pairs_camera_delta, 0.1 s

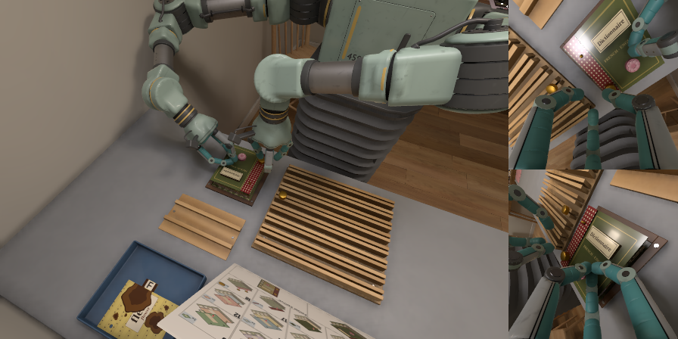R -65 -30 687, 67 65 37, -63 21 75, 0, tips 0 -10 146, 6 1 145, -7 1 145. L 37 -27 636, -2 59 81, -81 -48 33, 32, tips 0 24 146, 21 -13 147, -21 -12 146. Base. Camera 588, 2 -59 -81

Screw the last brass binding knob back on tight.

R: position x=+0 y=+1 z=+2 rotation rx=+0.1 ry=+0.0 rz=+0.1 thumb thumb_x=+0 thumb_y=+3 thumb_z=-1 index index_x=-3 index_y=+1 index_z=+0 middle middle_x=+3 middle_y=+2 middle_z=-1 | L: position x=+7 y=+12 z=-8 rotation rx=+0.9 ry=-20.5 rz=-28.1 grip=+1 thumb thumb_x=+0 thumb_y=+0 thumb_z=+0 middle middle_x=+0 middle_y=+0 middle_z=+0 | base forward=+0 left=+0 turn_left=+0.0
